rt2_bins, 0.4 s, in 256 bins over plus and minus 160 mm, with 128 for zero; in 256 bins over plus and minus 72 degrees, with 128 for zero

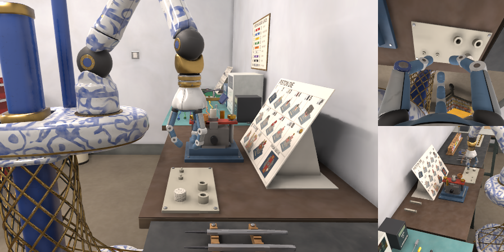R 314 -286 122, 0 0 -100, -60 -80 0, 38, tips 0 -27 147, 23 14 147, -23 13 147. Base. Camera 156 -967 337, 22 95 -24, 97 -23 -1

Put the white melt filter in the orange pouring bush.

0 101 72 100 129 128 109 188 128 128 128 128 128 128 128 128 128 128 128 128
